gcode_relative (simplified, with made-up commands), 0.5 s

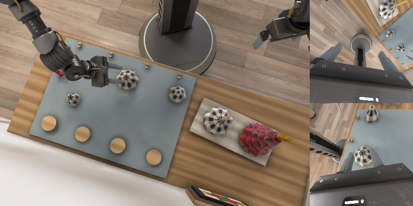R 358 -398 115, 10 70 -71, 99 -15 0, 48. L 446 100 409, 0 0 -100, 0 -100 0, 110. Base. Camera 667 -325 1182, -15 4 -99, 23 97 0

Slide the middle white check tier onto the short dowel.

T1 G91 G1 X0.4 Y12.9 Z-20.3
